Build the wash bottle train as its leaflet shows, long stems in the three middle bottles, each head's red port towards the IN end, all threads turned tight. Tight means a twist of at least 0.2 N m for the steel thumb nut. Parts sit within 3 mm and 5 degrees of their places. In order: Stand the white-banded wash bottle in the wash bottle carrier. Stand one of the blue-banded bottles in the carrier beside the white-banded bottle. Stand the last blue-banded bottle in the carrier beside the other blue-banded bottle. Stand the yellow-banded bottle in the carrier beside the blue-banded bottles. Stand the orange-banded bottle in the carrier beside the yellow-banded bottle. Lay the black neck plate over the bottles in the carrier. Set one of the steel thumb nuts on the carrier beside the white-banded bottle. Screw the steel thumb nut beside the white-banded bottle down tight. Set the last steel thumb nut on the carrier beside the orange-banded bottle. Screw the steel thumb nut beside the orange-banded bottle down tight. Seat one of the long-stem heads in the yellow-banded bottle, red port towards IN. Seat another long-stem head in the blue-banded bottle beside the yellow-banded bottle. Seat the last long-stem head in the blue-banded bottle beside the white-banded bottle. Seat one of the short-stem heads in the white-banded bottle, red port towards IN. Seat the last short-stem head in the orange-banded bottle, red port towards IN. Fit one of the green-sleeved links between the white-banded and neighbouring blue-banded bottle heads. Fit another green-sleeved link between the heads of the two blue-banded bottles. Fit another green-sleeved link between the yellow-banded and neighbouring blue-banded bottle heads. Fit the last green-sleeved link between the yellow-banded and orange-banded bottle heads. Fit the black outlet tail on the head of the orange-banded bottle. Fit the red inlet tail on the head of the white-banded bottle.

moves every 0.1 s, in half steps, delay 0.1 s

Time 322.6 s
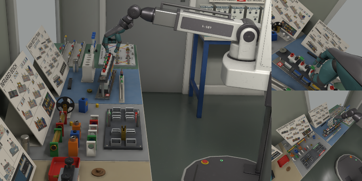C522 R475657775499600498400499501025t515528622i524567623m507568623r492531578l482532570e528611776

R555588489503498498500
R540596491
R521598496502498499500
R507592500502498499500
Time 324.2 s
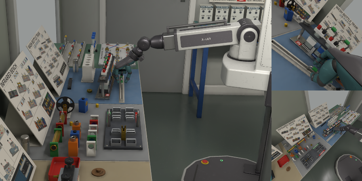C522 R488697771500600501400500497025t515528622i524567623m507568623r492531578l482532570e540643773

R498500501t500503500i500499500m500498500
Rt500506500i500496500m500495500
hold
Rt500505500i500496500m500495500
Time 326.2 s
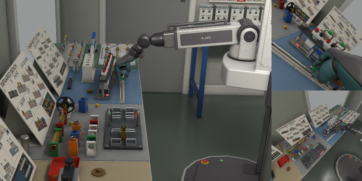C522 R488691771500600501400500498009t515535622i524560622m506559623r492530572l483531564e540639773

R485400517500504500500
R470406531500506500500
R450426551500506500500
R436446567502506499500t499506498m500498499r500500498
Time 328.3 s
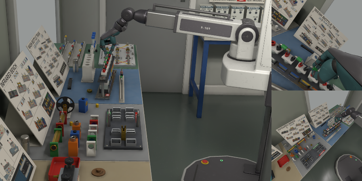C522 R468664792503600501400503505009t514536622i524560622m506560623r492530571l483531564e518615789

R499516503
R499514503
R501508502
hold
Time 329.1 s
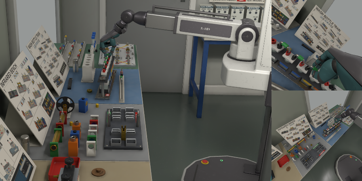C522 R468667792504600501400504504009t514536622i524560622m506560623r492530571l483531564e518618789

R499500503t500499500i500501500m500501500r500500499
Rr499500500
Rt500499500m500501500r499500500
Rt500499500i500502500m500501500r500500499
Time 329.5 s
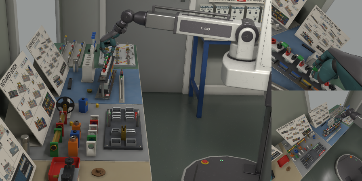C522 R468667792504600501400504504011t514534622i524561623m506561623r492530572l483531564e518617789

Rt500497500i500503501m500503500r500500499
Rt500494500i500507501m500507500r500500502l500500502
Ri500505500r500501503l500500504
Rt501496500l500501505
Rm500501499r500501503l500500504
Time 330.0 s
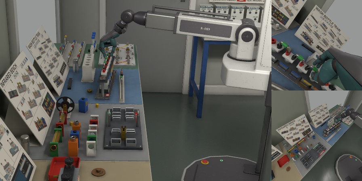C522 R468667792504600501400504504022t514529623i524566623m506567624r492530574l482531565e518618789

Rr500501503l500501502
Rl500501502
R500492500l500501502
R500478500
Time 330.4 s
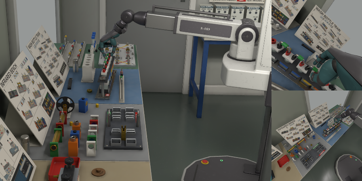C522 R468667792504600501400504504024t515528622i524567623m506568623r492531578l482532569e518618789

R503458501
R507438500
R521442499
R540474496500498500500
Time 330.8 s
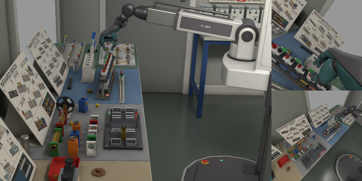C522 R469657792504600501400504504024t515528622i524567623m506568623r492532578l482532570e519611789

R557516492
R564550489499496503500
R563572490499494503500
R552586492
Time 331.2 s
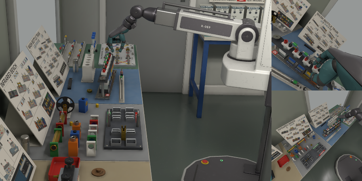C522 R481662790502600501400502502024t515528622i524567623m506568623r492532578l482532570e530612787

R536594496498496501500
R516598499499496503500
R506586501499496503500
R501562502
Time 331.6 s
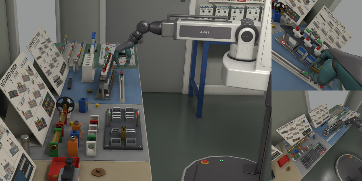C522 R487681789501600501400501499024t515528622i524567623m506568623r492532578l482532570e539628787

R499536503500498500500
R498516501
hold
hold
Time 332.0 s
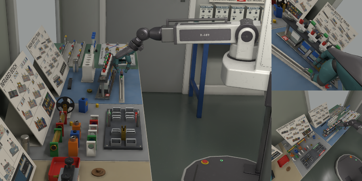C522 R487688789500600501400500498024t515528622i524567623m506568623r492532578l482532570e539636787

hold
R498510501
R497520502498498501500
R496530500
R497536502
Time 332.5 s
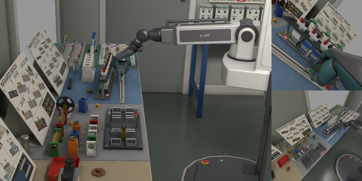C522 R487691789500600500400500497024t515528622i524567623m506568623r492532578l482532570e539637787

R498530501
R499520503
R498510501
R498504501
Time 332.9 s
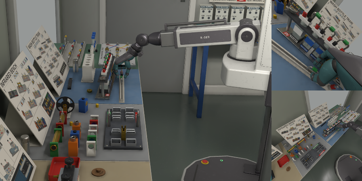C522 R486696789500600500400500497024t515528622i524567623m506568623r492532578l482532570e538642787

hold
Rt500503499i500499500m500499500
Rt500506499i500496500m500496500
hold
Rt500504500i500496500m500496500
Rt500503500i500496499m500496500
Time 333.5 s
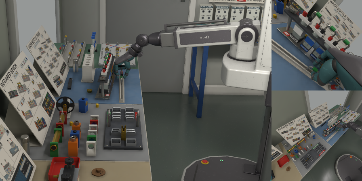C522 R486697788500600500400500497017t515532622i524564623m506565623r492532578l482532570e538643787

Rt500503500i500496499m500496500
Rt500503500m500496500
Rt500501500i500499500m500496500
Rt500499500m500501500
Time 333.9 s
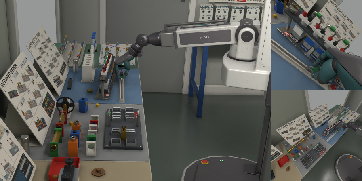C522 R486697788500600500400500497010t515535622i524560622m506560623r492532578l482532570e538643787

Rm500501500
Rt500499500i500499500
hold
hold
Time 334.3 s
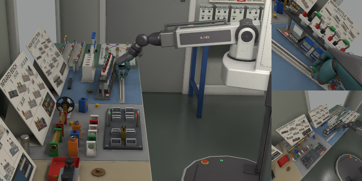C522 R486697788500600500400500497012t515534622i524560622m506561623r492532578l482532570e538643787

Ri500496499
Ri500495499
hold
Rt501506498i499500500m500498499r500499499
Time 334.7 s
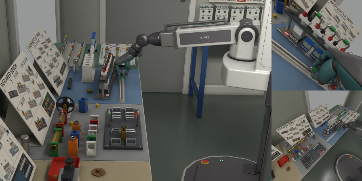C522 R486697788500600500400500497011t515533622i524558622m506561623r492532578l482532570e538643787

Rt501508498r500499496l501500497
Rt501508498i499500500m500497499l501499496
Rt500505499i500497500r500499496
Rr500499496l501499497
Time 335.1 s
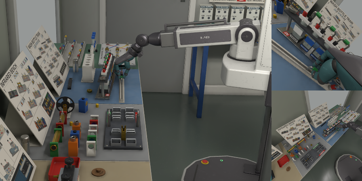C522 R486697788500600500400500497009t515535622i524559622m506560622r492531575l482532568e538643787

Rr500499496l501500498
Ri499497499
R499498503
R499484503
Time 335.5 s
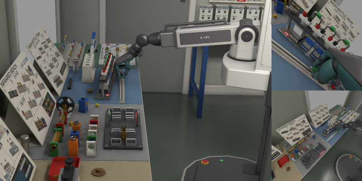C522 R486697788500600500400500497009t515535622i524558622m506559622r492530572l483531564e538643787

R498464501
R498434501501502502500
R498412504500504504500
R490402514502506506500
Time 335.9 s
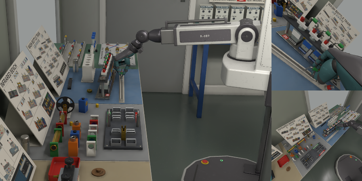C522 R486689789499600501400499497009t515535622i524558622m506559622r492530572l483531564e539637787

R477406527500506504500
R457424547500506504500
R441442564500506507500
R438456569500506507500
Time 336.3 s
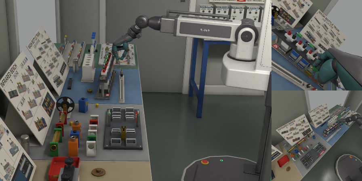C522 R482670794496600501400496502009t515535622i524558622m506559622r492530572l483531564e536622790

R443464566500506504500
R456476550500504504500
R473488532
R487498513
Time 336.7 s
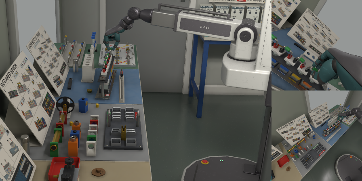C522 R470662807492600501400492505009t515535622i524558622m506559622r492530572l483531564e526616801

R496500505
hold
hold
R500502500501500497500
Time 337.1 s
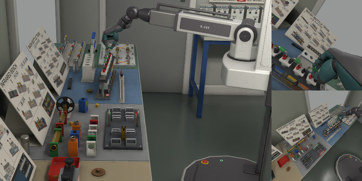C522 R468661808491600502401491506009t515535622i524558622m506559622r492530572l483531564e524616802

R498502501501502494500
R497502499502502492500
R497504499502500492500
R498510501501500494500
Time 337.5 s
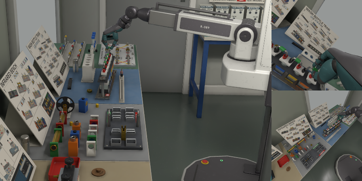C522 R469662808495600503400494506009t515535622i524558622m506559622r492530572l483531564e523616801

R498514501
hold
R500504500t502505498m500498499r500500498l501500500
hold
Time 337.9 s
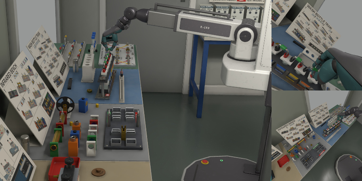C522 R468664808497600503400497506009t515535622i524558622m506559622r492530572l483531564e522617801

hold
R499506503
R498512501
R498514501501498497500
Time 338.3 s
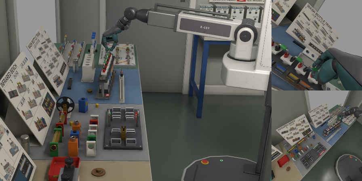C522 R468664808497600503400497506009t515535622i524558622m506559622r492530571l483531564e522617801

R498512501
hold
hold
hold
